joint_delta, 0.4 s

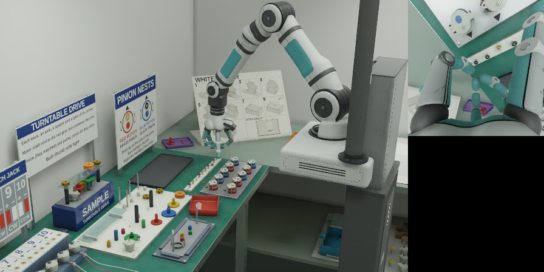R joints 15 36 108 0 35 -27, 552 -132 61, 0 0 -100, 98 21 0, 16, tips 0 -18 132, 111 -36 131, 9 12 132, -9 12 133, -111 -36 131. Torso joints 671. Camera -348 1736 885, 43 -83 -35, -89 -46 0

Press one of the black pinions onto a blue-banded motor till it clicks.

R500505500500495500499t500502500i503499497m501500500r500501500l498500498
